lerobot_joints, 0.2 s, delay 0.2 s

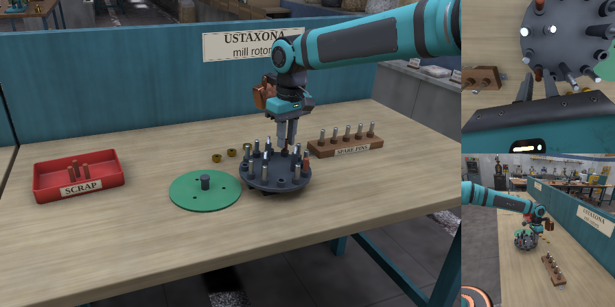R joints 19 0 108 0 72 0, 613 -192 881, 0 0 -100, 33 94 0, 22. Base. Camera 225 545 1294, 53 -70 -48, -79 -61 0
{"j1.pos": 19.1, "j2.pos": 0.1, "j3.pos": 108.0, "j4.pos": -0.1, "j5.pos": 71.6, "j6.pos": 0.2, "grip.pos": 20, "forward.pos": 0.0, "left.pos": 0.0, "turn_left.pos": 0.0}

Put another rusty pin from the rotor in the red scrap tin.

{"j1.pos": 19.1, "j2.pos": 0.1, "j3.pos": 108.0, "j4.pos": -0.1, "j5.pos": 71.6, "j6.pos": 0.2, "grip.pos": 0, "forward.pos": -0.1, "left.pos": 0.0, "turn_left.pos": 0.0}
